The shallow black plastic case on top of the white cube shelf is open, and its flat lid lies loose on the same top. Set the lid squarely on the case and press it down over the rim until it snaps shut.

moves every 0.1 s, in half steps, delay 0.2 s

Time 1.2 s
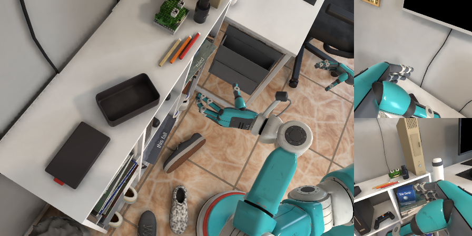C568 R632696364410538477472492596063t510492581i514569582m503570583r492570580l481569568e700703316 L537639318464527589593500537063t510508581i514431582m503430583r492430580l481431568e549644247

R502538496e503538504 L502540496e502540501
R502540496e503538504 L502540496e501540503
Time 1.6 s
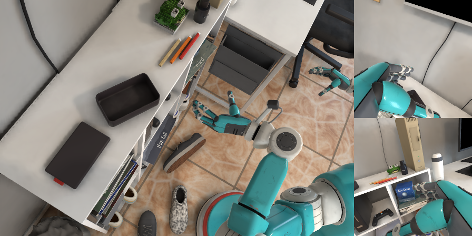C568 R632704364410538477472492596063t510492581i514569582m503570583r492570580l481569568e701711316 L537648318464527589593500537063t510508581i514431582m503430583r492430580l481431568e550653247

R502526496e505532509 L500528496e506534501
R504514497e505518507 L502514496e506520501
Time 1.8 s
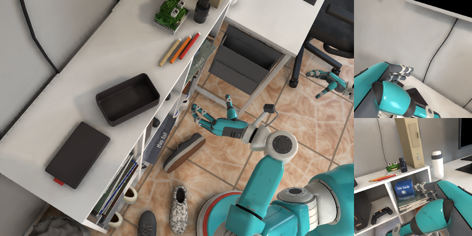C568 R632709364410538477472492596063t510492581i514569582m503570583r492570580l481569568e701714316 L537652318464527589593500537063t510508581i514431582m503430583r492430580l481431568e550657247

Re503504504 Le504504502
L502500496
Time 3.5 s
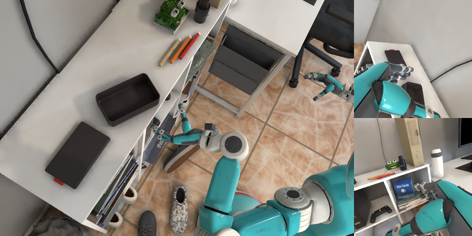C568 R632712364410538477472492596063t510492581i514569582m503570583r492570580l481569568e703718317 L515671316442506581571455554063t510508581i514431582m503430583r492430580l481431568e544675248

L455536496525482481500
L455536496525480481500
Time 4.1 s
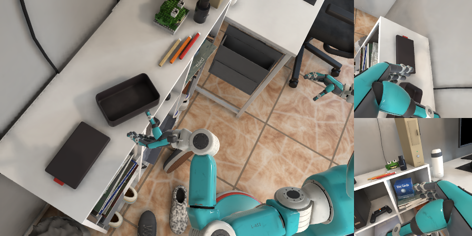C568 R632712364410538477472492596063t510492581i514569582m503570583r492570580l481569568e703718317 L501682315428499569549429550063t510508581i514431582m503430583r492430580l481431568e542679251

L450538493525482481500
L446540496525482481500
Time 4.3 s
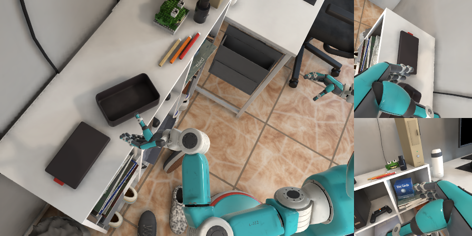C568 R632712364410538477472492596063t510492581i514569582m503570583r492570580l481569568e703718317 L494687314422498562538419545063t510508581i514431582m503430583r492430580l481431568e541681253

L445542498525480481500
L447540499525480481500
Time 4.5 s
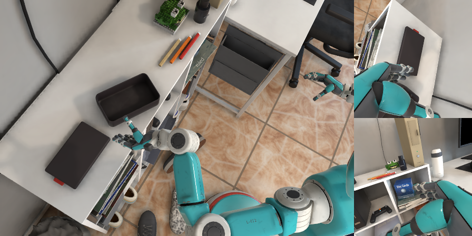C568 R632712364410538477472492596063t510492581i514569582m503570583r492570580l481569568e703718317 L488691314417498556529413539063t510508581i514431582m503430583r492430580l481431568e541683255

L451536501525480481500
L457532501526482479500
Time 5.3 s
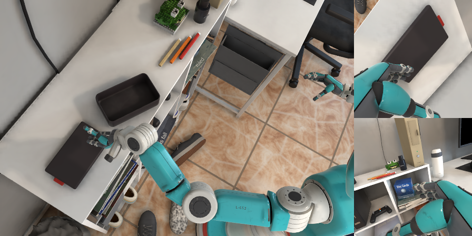C568 R632712364410538477472492596063t510492581i514569582m503570583r492570580l481569568e703718317 L467706314406506533497400509063t510508581i514431582m503430583r492430580l481431568e539695274

hold
R502498496
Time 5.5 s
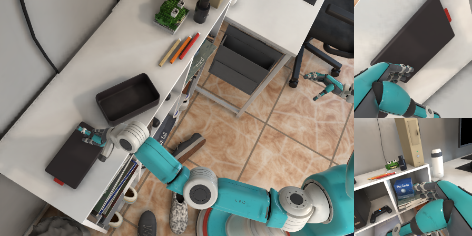C568 R632712364410538477472492596063t510492581i514569582m503570583r492570580l481569568e703718317 L464709316405508529492400503063t510508581i514431582m503430583r492430580l481431568e541693282

hold
hold
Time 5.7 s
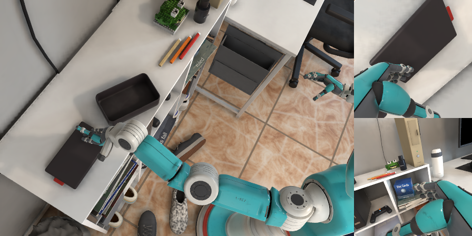C568 R632712364410538477472492596063t510492581i514569582m503570583r492570580l481569568e703718317 L464709316405509529492400503063t510508581i514431582m503430583r492430580l481431568e541693282

L505502498
L510510498
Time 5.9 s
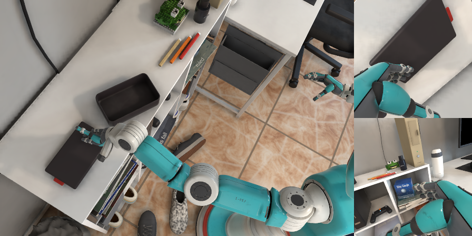C568 R632712364410538477472492596063t510492581i514569582m503570583r492570580l481569568e703718317 L464709316405509529492400503063t510508581i514431582m503430583r492430580l481431568e541693282

L513516500500502500500
L512512499
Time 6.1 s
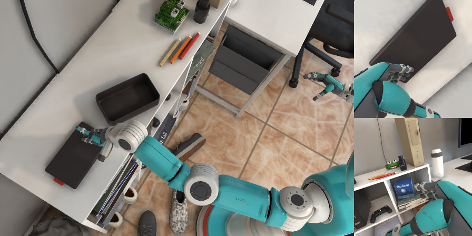C568 R632712364410538477472492596063t510492581i514569582m503570583r492570580l481569568e703718317 L464709316405509529492400503063t510508581i514431582m503430583r492430580l481431568e541693282

hold
hold
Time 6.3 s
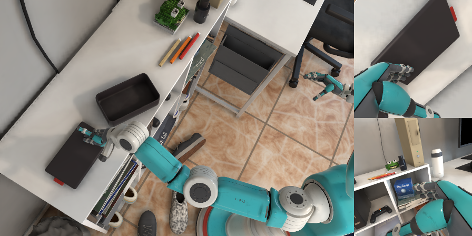C568 R632712364410538477472492596063t510492581i514569582m503570583r492570580l481569568e703718317 L464711316405509529492400503063t510508581i514431582m503430583r492430580l481431568e540695281

L505500498
L509500495
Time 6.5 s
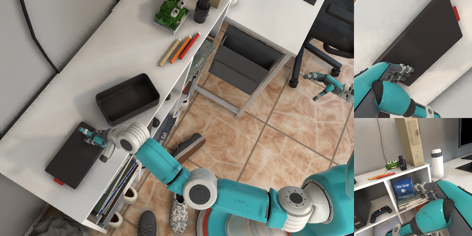C568 R632712364410538477472492596063t510492581i514569582m503570583r492570580l481569568e703718317 L465712316405509530492400503063t510508581i514431582m503430583r492430580l481431568e540695280

L513500491
L524500483
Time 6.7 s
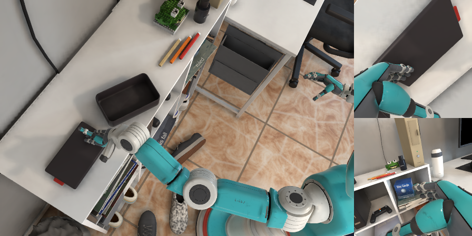C568 R632712364410538477472492596063t510492581i514569582m503570583r492570580l481569568e703718317 L465712316405509530492400503063t510508581i514431582m503430583r492430580l481431568e540696280

L535500479
L541500475
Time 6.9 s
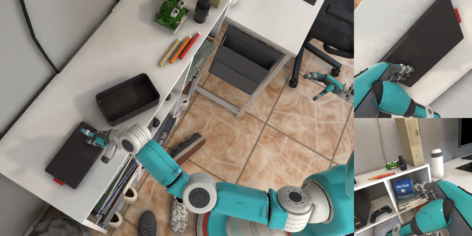C568 R632712364410538477472492596063t510492581i514569582m503570583r492570580l481569568e703718317 L466713316405509530492400503063t510508581i514431582m503430583r492430580l481431568e540696278

L543500476
L544500474
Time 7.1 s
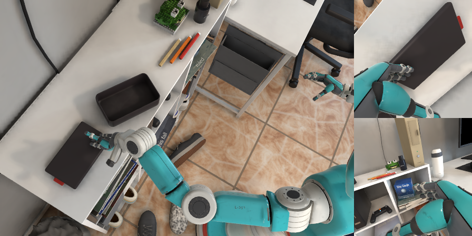C568 R632712364410538477472492596063t510492581i514569582m503570583r492570580l481569568e703718317 L470713313405509530492400503063t510508581i514431582m503430583r492430580l481431568e539696271

L544502474
L544502474
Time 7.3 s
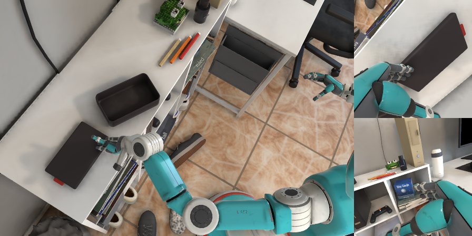C568 R632712364410538477472492596063t510492581i514569582m503570583r492570580l481569568e703718317 L473713312405508530492400503063t510508581i514431582m503430583r492430580l481431568e539694264

L540500477
L529500481
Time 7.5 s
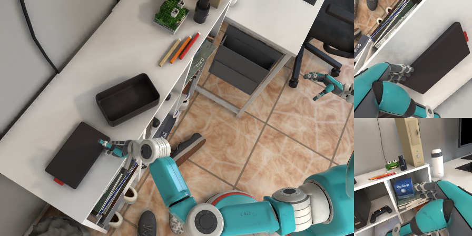C568 R632712364410538477472492596063t510492581i514569582m503570583r492570580l481569568e703718317 L479713309405508530492400503063t510508581i514431582m503430583r492430580l481431568e539688259

L520500487
L510500494
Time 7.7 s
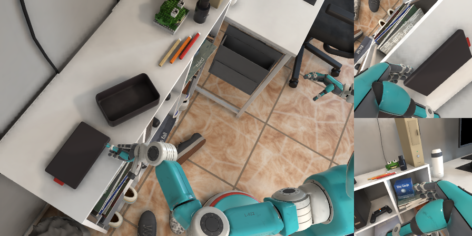C568 R632712364410538477472492596063t510492581i514569582m503570583r492570580l481569568e703718317 L483713307405509530492400503063t510508581i514431582m503430583r492430580l481431568e541682256

hold
hold
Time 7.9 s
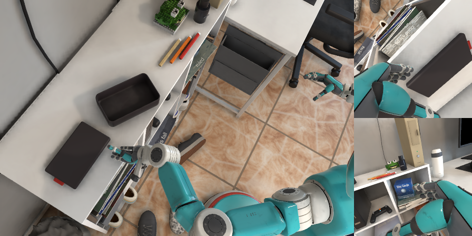C568 R632712364410538477472492596063t510492581i514569582m503570583r492570580l481569568e703718317 L484714306405509530492400503063t510508581i514431582m503430583r492430580l481431568e541679254

hold
L488484507501500503500
L472472517504500506500
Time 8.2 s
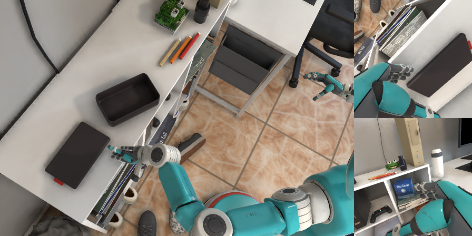C568 R632712364410538477472492596063t510492581i514569582m503570583r492570580l481569568e703718317 L484714306405509530492400503063t510508581i514431582m503430583r492430580l481431568e541679254

L461476521504500506500
L456488523503500508500
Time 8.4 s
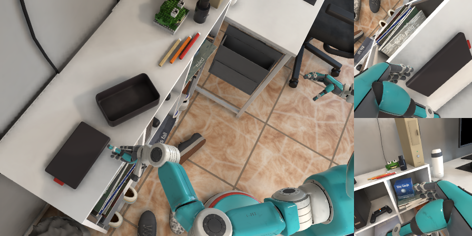C568 R632712364410538477472492596063t510492581i514569582m503570583r492570580l481569568e703718317 L483713307405508530493400503063t510508581i514431582m503430583r492430580l481431568e541680255

L453496524
L455502525502498505500
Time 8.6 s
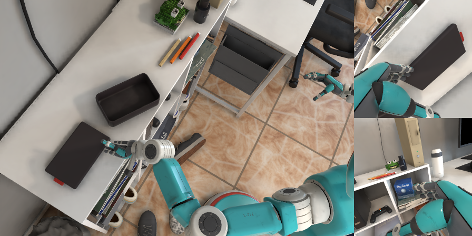C568 R632712364410538477472492596063t510492581i514569582m503570583r492570580l481569568e703718317 L478710309405505530495400501063t510508581i514431582m503430583r492430580l481431568e540685258

L462506524502500505500
L473508520502500505500
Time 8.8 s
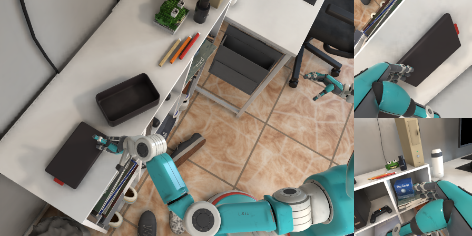C568 R632712364410538477472492596063t510492581i514569582m503570583r492570580l481569568e703718317 L473709312405503530497400501063t510508581i514431582m503430583r492430580l481431568e539693263

L486512511
L496516503
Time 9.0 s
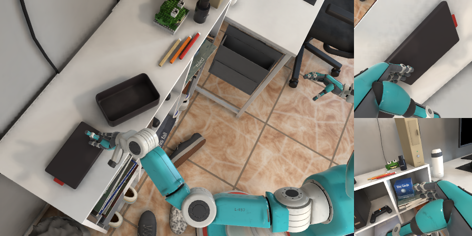C568 R632712364410538477472492596063t510492581i514569582m503570583r492570580l481569568e703718317 L468710314405502530498400500063t510508581i514431582m503430583r492430580l481431568e539698271

L504516497
L504512495
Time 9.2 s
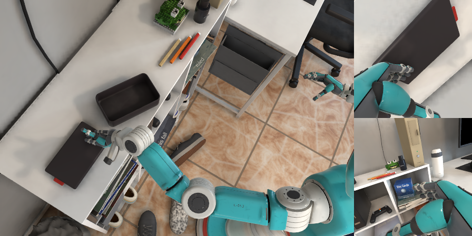C568 R632712364410538477472492596063t510492581i514569582m503570583r492570580l481569568e703718317 L466711316405501530499400500063t510508581i514431582m503430583r492430580l481431568e540699275

L504506497
Lm500496499
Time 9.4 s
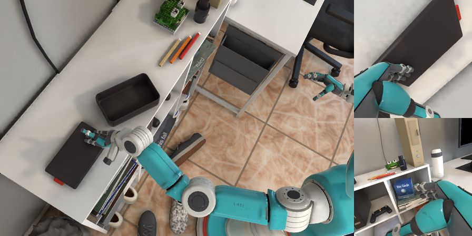C568 R632712364410538477472492596063t510492581i514569582m503570583r492570580l481569568e703718317 L466714316405500530500400500063t510508581i514431582m503432583r492430580l481431568e540699275

Lm500494498
hold
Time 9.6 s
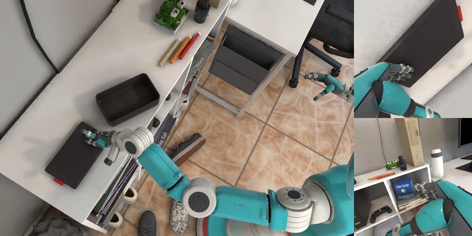C568 R632712364410538477472492596063t510492581i514569582m503570583r492570580l481569568e703718317 L466714316405500530500400500063t510508581i514431582m502434584r492430580l481431568e540699276

Lm500493498
Lm500492498
Lm500491497
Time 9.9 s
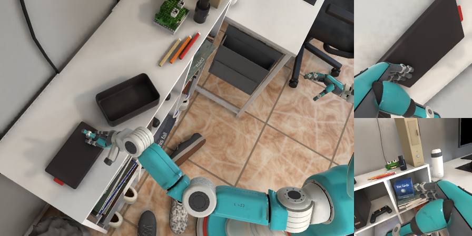C568 R632712364410538477472492596063t510492581i514569582m503570583r492570580l481569568e703718317 L466714316404500530499400500063t510508581i514431582m503434584r492430580l481431568e540699276

L504504495m500491497
L511504492m500491497
L520504485498500495500m500489496
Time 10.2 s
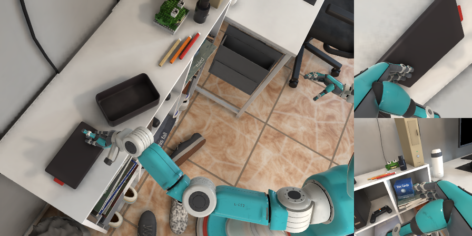C568 R632712364410538477472492596063t510492581i514569582m503570583r492570580l481569568e703718317 L466714316404500530499400500063t510508581i514431582m503434584r492430580l481431568e540699276

L529504481494500488500
L534504476494500484500m500488496
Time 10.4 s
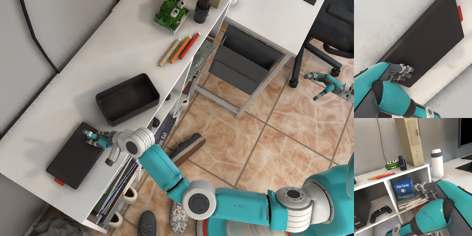C568 R632712364410538477472492596063t510492581i514569582m503570583r492570580l481569568e703718317 L467714316405501530499400500063t510508581i514431582m503434584r492430580l481431568e540700274

L536502477494500484500m500487496
L536502477494500486500
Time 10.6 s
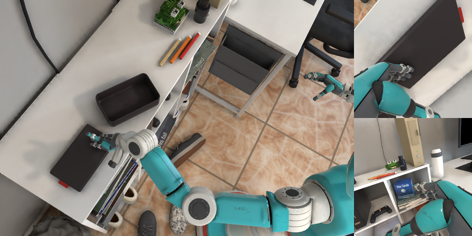C568 R632712364410538477472492596063t510492581i514569582m503570583r492570580l481569568e703718317 L470714314405506530494400501063t510508581i514431582m502434583r492430580l481431568e540699270

L536502475495502487500m501486495
L538502476m501486495
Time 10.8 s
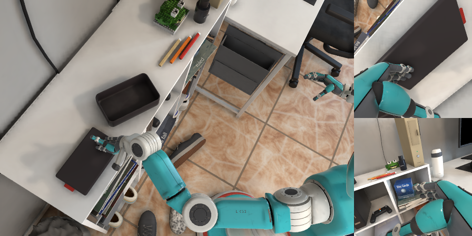C568 R632712364410538477472492596063t510492581i514569582m503570583r492570580l481569568e703718317 L474714312405512529489401503063t510508581i514431582m502434583r492430580l481431568e539697266

L538502476497500496500m501485495
L532502480
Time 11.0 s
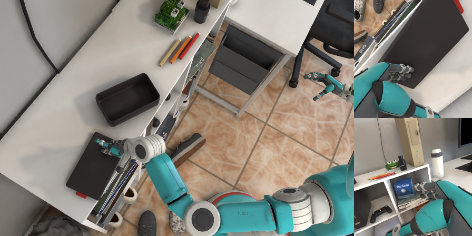C568 R632712364410538477472492596063t510492581i514569582m503570583r492570580l481569568e703718317 L477714310406516530485401504063t510508581i514431582m502433583r492430580l481431568e539693262

L523502485m500485496
L513504491
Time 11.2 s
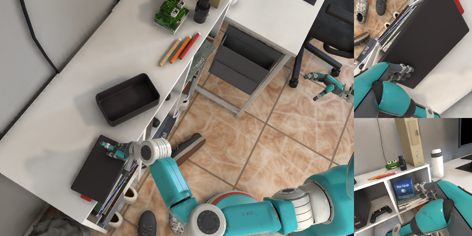C568 R632712364410538477472492596063t510492581i514569582m503570583r492570580l481569568e703718317 L481714308406516530484401505063t510508581i514431582m503432582r492430580l481431568e540685258

L507504495
hold
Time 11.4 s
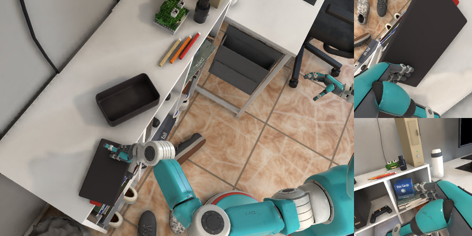C568 R632712364410538477472492596063t510492581i514569582m503570583r492570580l481569568e703718317 L483714307406517530484401505063t510508581i514431582m503431583r492430580l481431568e540681257

hold
hold
L498504499
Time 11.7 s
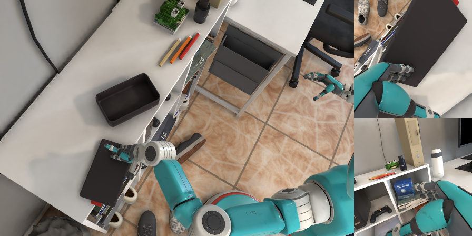C568 R632712364410538477472492596063t510492581i514569582m503570583r492570580l481569568e703718317 L483714307406517530484401505063t510508581i514431582m503430583r492430580l481431568e541680256

L492502503
L489492504
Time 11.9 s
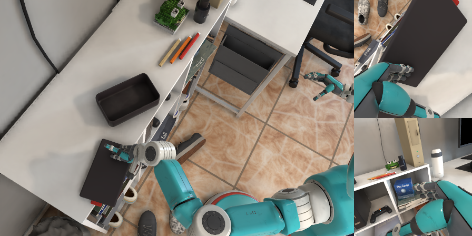C568 R632712364410538477472492596063t510492581i514569582m503570583r492570580l481569568e703718317 L483714307406517530484401505063t510508581i514431582m503430583r492430580l481431568e541680256

L489482504
L493472501m499494498
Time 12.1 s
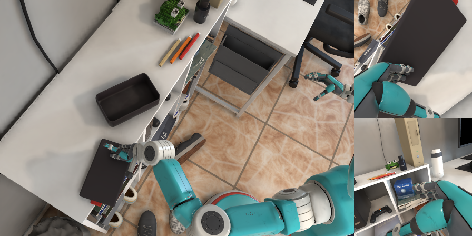C568 R632712364410538477472492596063t510492581i514569582m503570583r492570580l481569568e703718317 L482714307406517529484401505063t510508581i514431582m503428582r492430580l481431568e540682257

L499466497m499502501
L504476495m500510503
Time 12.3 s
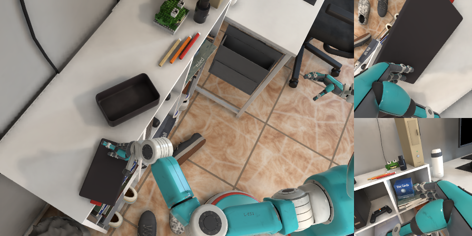C568 R632712364410538477472492596063t510492581i514569582m503570583r492570580l481569568e702718317 L481712308406518529483402505063t510508581i514431582m503419579r492430580l481431568e540684258

Lm500511503
hold
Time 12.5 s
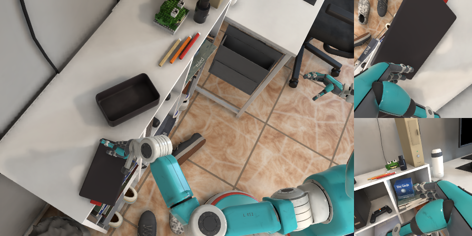C568 R632712364410538477472492596063t510492581i514569582m503570583r492570580l481569568e703718317 L480708308406517529483402505063t510508581i514431582m503420580r492430580l481431568e540684258

hold
hold
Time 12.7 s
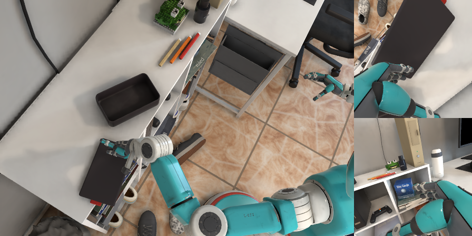C568 R632712364410538477472492596063t510492581i514569582m503570583r492570580l481569568e703718317 L480708308406517529484402505063t510508581i514431582m503427582r492430580l481431568e540684258

hold
L505498494
L508498493
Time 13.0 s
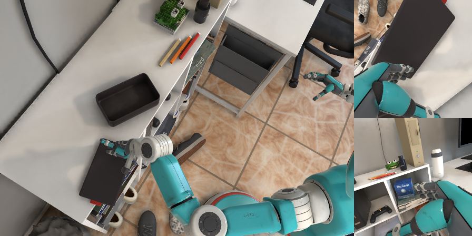C568 R632712364410538477472492596063t510492581i514569582m503570583r492570580l481569568e703718317 L480708308406517529484401505063t510508581i514431582m503430582r492430580l481431568e540684258

hold
hold
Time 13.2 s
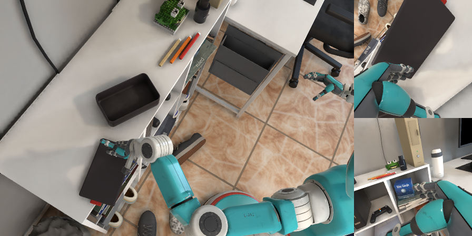C568 R632712364410538477472492596063t510492581i514569582m503570583r492570580l481569568e703718317 L481708308406517529483402505063t510508581i514431582m503430582r492430580l481431568e540683258

hold
hold
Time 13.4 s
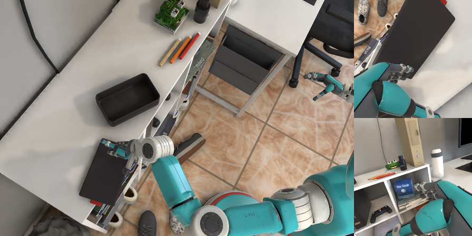C568 R632712364410538477472492596063t510492581i514569582m503570583r492570580l481569568e703718317 L481708308406517529484401505063t510508581i514431582m503430582r492430580l481431568e540682257

Lr500501500
Li501500500r500516500l501507503
Lm501500500r501536489l503526503
Li502500500r501539472l505541489
Li501500500r501526467l503534472
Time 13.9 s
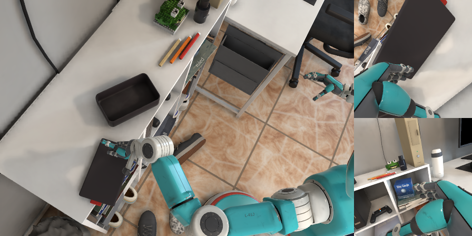C568 R632712364410538477472492596063t510492581i514569582m503570583r492570580l481569568e703718317 L481708308406517529484401505063t510508581i514431582m503430582r492434581l482433568e540682257

Lr501510476l502517470
Lr500502489
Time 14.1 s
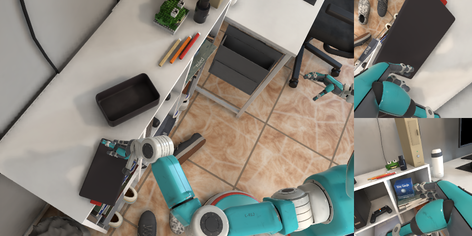C568 R632712364410538477472492596063t510492581i514569582m503570583r492570580l481569568e703718317 L481708307406517529484401505063t510508581i515431582m503430582r492457576l483448572e540682257

Lr500500496
L508496493t500498501i500502501m501502501r500499497l500500498
